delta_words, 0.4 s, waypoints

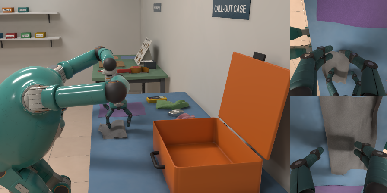R -139 587 1557, 0 100 -1, -99 0 -14, 79, tips 0 -48 146, 12 47 147, -12 48 147. L -188 529 1690, 1 100 0, 99 -1 15, 30, tips 0 24 145, 12 -23 147, -12 -23 147. Base. Camera 1419, 0 27 96, 100 1 0

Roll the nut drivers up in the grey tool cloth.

R down 5 tipaway 0 open 1t500500500i500500500m500500500 L close 1t500500500i500500500m500500500
